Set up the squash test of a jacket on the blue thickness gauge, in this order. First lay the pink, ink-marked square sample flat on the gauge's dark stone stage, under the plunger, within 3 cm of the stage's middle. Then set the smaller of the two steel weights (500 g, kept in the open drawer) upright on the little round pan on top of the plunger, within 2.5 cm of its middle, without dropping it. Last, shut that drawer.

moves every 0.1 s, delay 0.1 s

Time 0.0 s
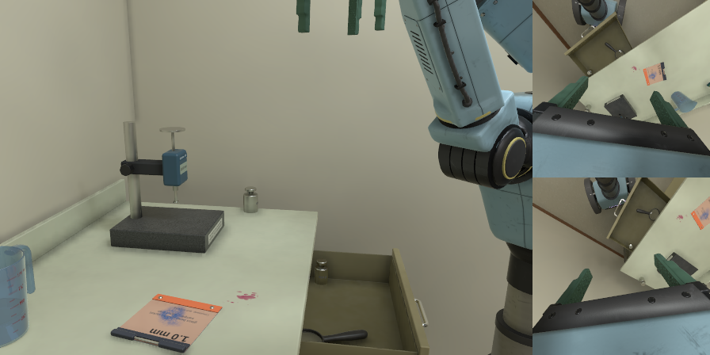C515 R576481513500600500419500441110e640464506 L530486457501600500419500441110e545464392

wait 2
L499502501501499499500
L497504503503496498500
L495507506506494496500e500502494
L492510508508492495500e500503492
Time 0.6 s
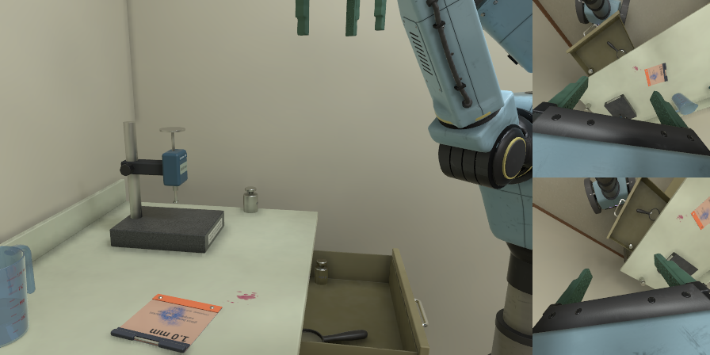C515 R576482513500600500419500441110e640464506 L529488458504600504422505437110e544464390

L491511509510489493500e499505490
L488513511512486492500e498507488
L485514513515484490500e497508486
L482515515516481488500e496509484
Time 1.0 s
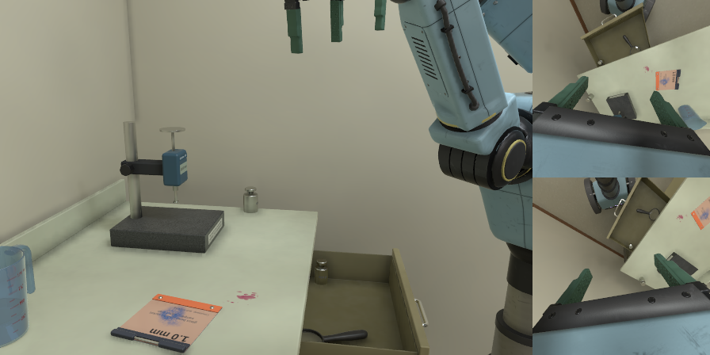C515 R576481513500600500419500441110e640464506 L523493463513596523438526426110e543467386

L479515515517478486500e496510484
L475515515519475484500e496512482
L470515514520473483500e496514481
L464515512520470481500e496515481
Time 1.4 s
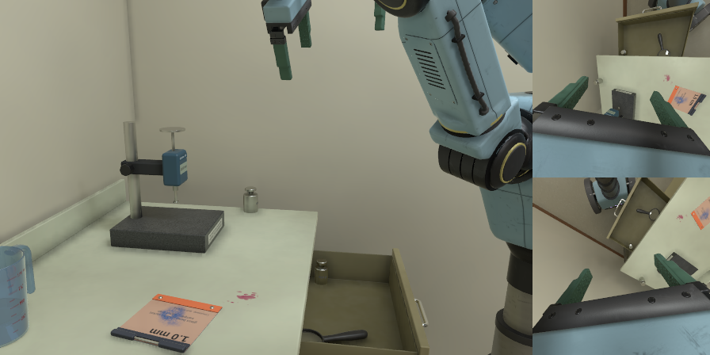C515 R576481513500600500419500441110e640464507 L513500470519582554476557422110e542472378

L458517509520467479500e495517481
L453519505520465477500e495518481
L449522499520463476500e495519481
L445527492519462475500e496520481
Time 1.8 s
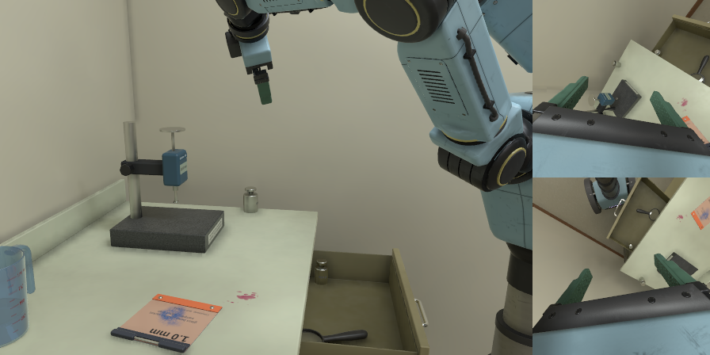C515 R576482513500600500419500441110e640464506 L493508472507556582535576445110e539480370

L443535485517460474500e495521483
L443542478516460473500e496521484
L447549471514460473500e496521485
L452557464512460473500e496521487
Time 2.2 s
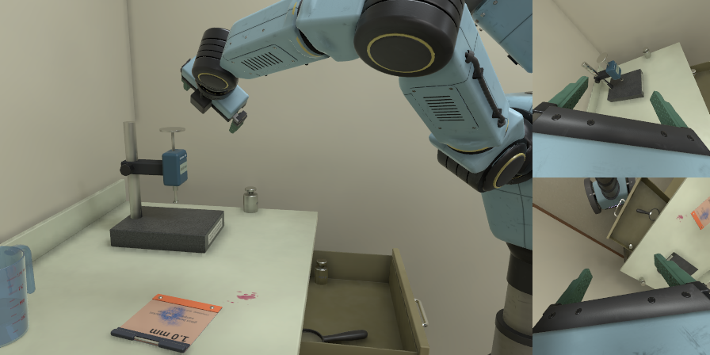C515 R576482513500600500419500441110e640464506 L470526463474539588581559498110e537489363

L459564459510460474500
L469568456507462475500
L479570455505464476500
L489571454503465477500
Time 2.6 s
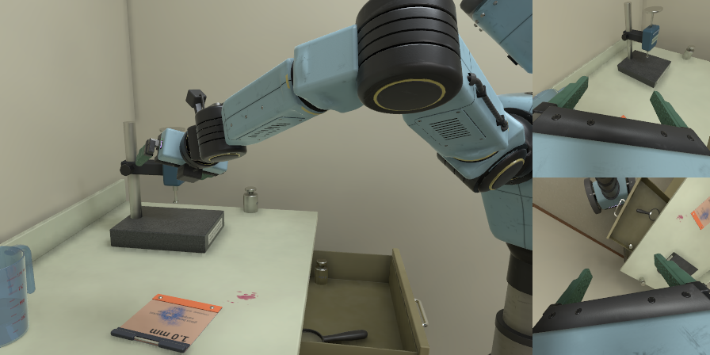C515 R576481513500600500419500441110e640464506 L456555445444545569582523552110e535498359

L498568455501468480500
L505563457499472482500
L511557461498475484500e497512496
L514550465497478485500e497512497
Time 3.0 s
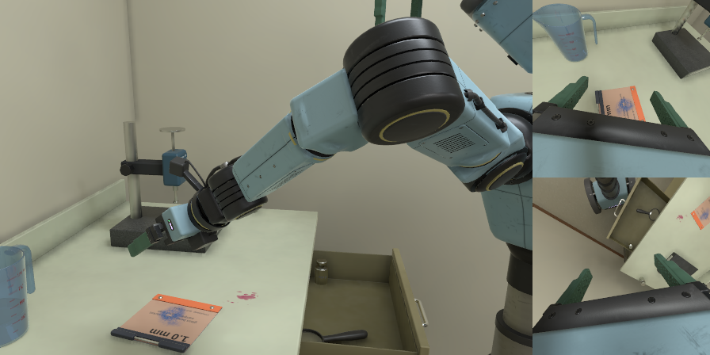C515 R576482513500600500419500441110e640464506 L457582426434562542556503583110e534505357

L515541471497482488500e497510498
L515533476497486490500e498507499
L514525482497489493500e499505498
L509516488498492495500e499503499
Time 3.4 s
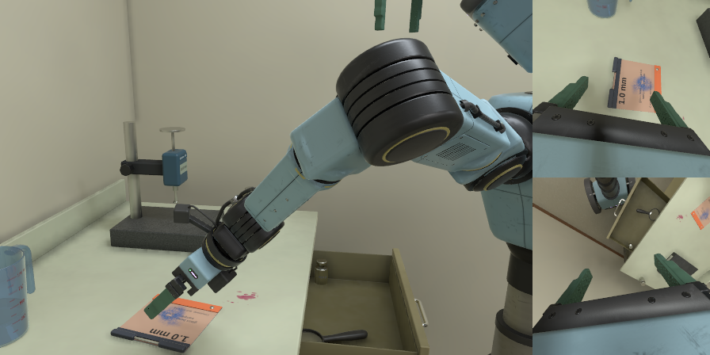C515 R576482513500600500419500441110e640464506 L464597416437573525537500593110e533508356

L505508493499496497500
hold
hold
hold
L498506502499500500460
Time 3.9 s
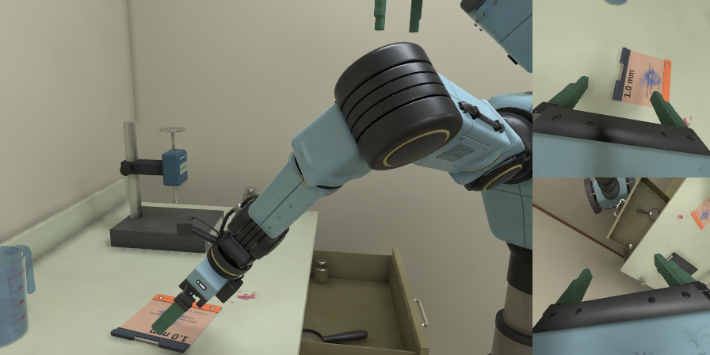C515 R576481513500600500419500441110e640464506 L465599414438575522533500594110e533509356

L495512503499500500460
L492517504500500500460
L491520503500500500460
L492522504500501500460
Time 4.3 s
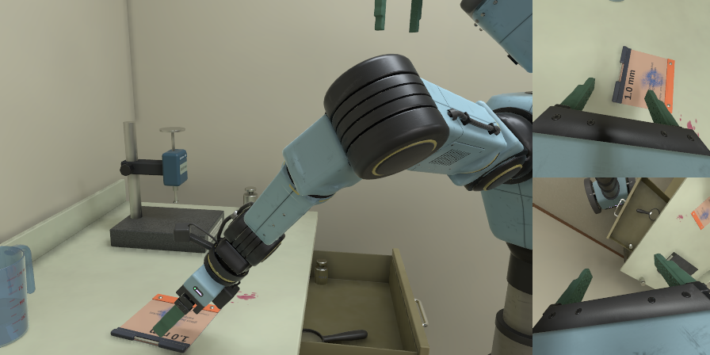C515 R576481513500600500419500441110e640464506 L463604415438575522533500594075e529514358

L493522504500501500473
L494519503
L496515501
L498511500
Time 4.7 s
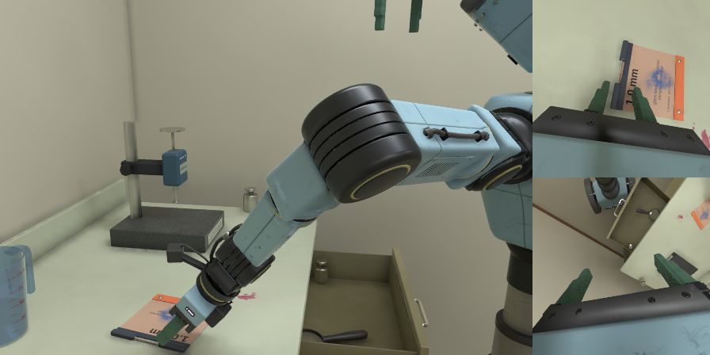C515 R576481513500600500419500441110e640464506 L460613416438575522534500594040e525520360

L500507500
L500504500
hold
hold
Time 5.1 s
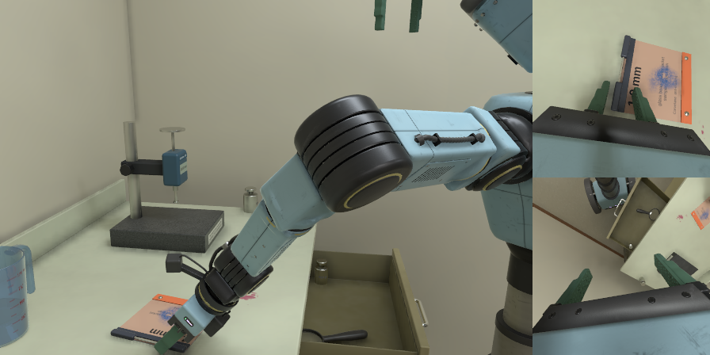C515 R576481513500600500419500441110e640464506 L459616416438575522534500594040e524521361

hold
L500500500500500500460
hold
hold
hold
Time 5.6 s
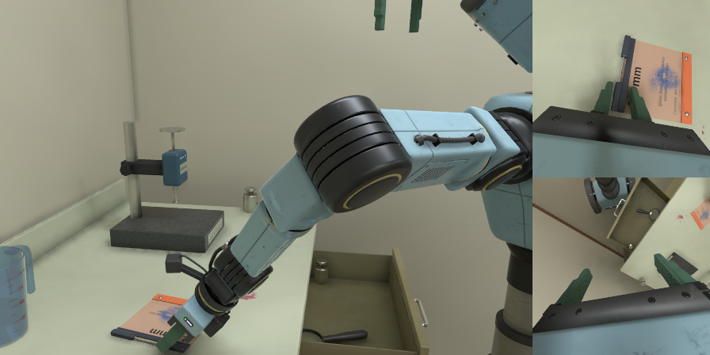C515 R576481513500600500419500441110e640464506 L459616416438575522534500594023e524521361

hold
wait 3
L500492503
L500483507
L500476515
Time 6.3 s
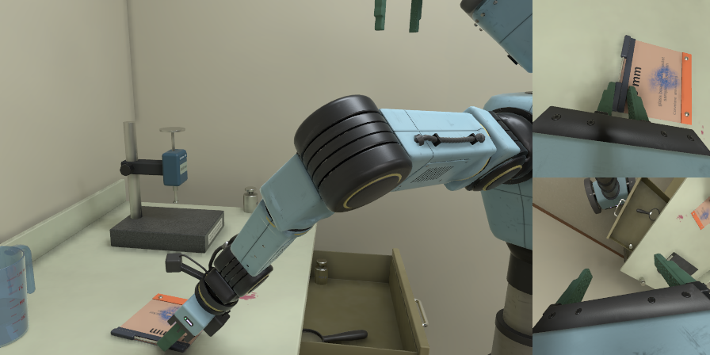C515 R576482513500600500419500441110e640464506 L459614417438575522534500594023e524520361

L501473525500501500500
L501475536e496505503
L503479545501500500500
L504482552501499500500
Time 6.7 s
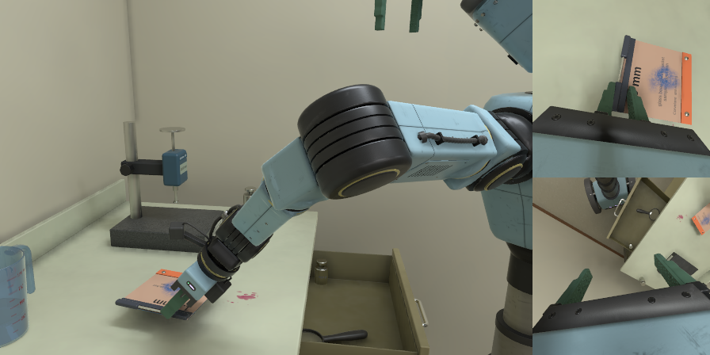C515 R576481513500600500419500441110e640464506 L460603429438575522535500594023e522521363

L505487553500498500500
L505490556500498501500
L505494556500498501500
L505496556
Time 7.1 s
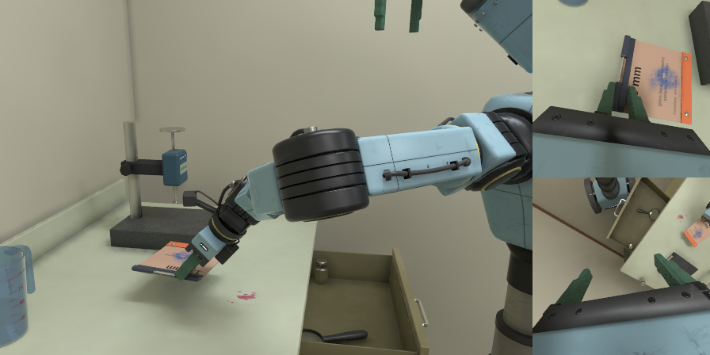C515 R576481513500600500419500441110e640464506 L462598452438575521532500595023e514535374

L504497556
L502498554501502500500
L501498551501503500500e490521542
L500499542500504501500
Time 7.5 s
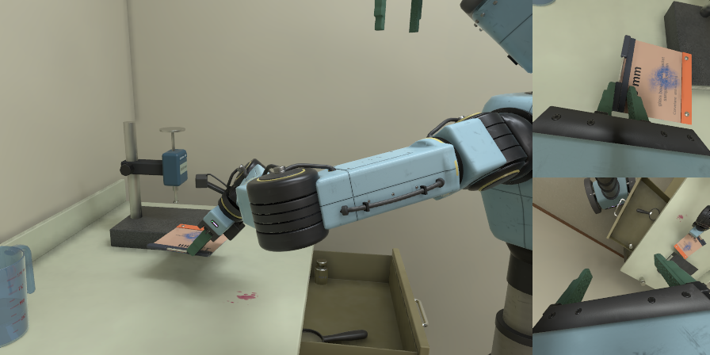C515 R576482513500600500419500441110e640464506 L463597476438576522533500594023e508547393

L499499532500504501500
L500500517
hold
L500500500
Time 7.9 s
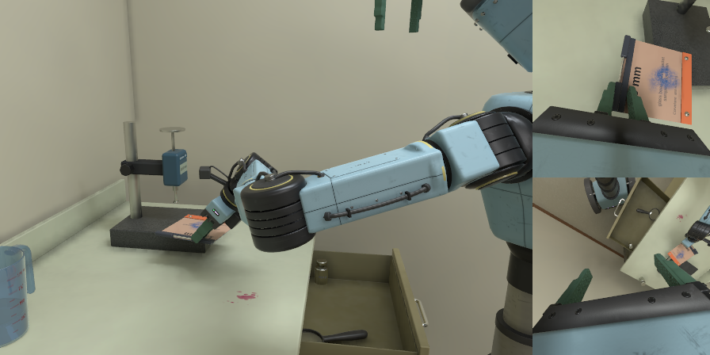C515 R576482513500600500419500441110e640464507 L463597487438575524536500593023e506550400

hold
L499500501
L496501508
L492501517
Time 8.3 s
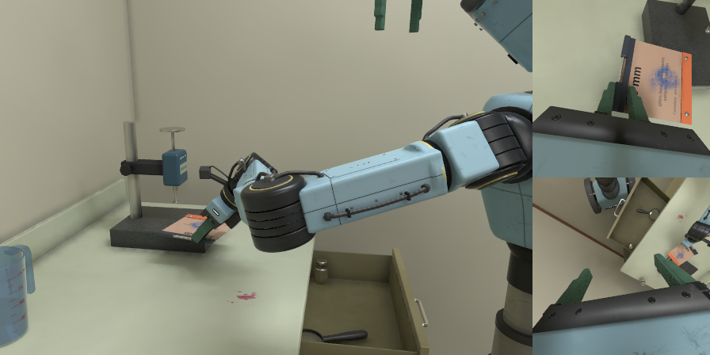C515 R576481513500600500419500441110e640464507 L462597488438575524536500593023e506551401

L488502525
L484502531
L482503535
L481502537
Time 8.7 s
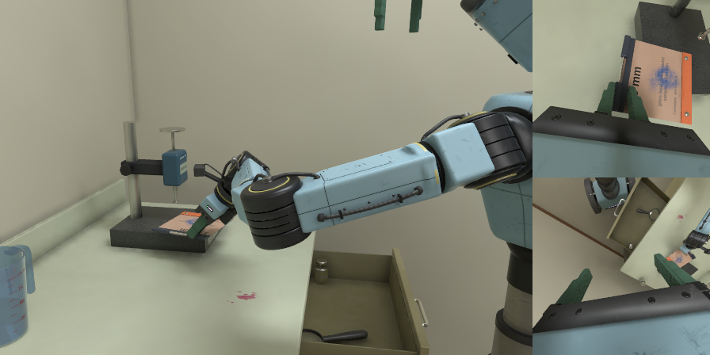C515 R576481513500600500419500441110e640464507 L457598499439575524536500593023e506554415

L482502538
L483503536
L485504531
L488505523
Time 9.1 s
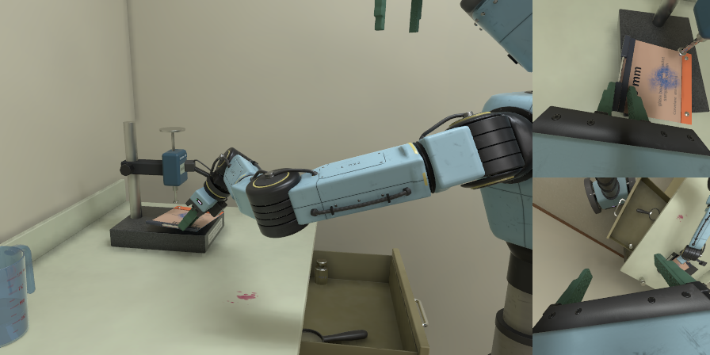C515 R576481513500600500419500441110e640464507 L449600514439575524536500593023e509555433

L492507515
L495508509
L498507504
L499505502
